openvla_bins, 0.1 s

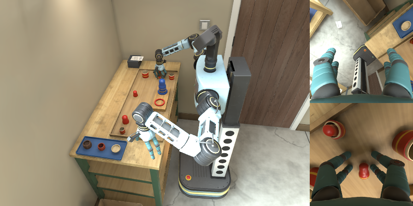R 49 -238 1884, 7 73 68, 80 37 -47, 44, tips 18 -30 131, 19 30 131, -19 30 131, -19 -30 131. L -33 201 1006, 7 73 68, -59 -51 62, 112, tips 19 66 131, 19 -66 131, -19 -66 131, -19 66 131. Base. Camera 1139, -7 -73 -68

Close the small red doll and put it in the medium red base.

128 128 128 128 127 127 101 128 128 128 128 128 128 128 128 128 128 128 128 128 128 128 128 128 128 255 128 128 128 128 128 128 128 128 128 128 128 128 128 128 128
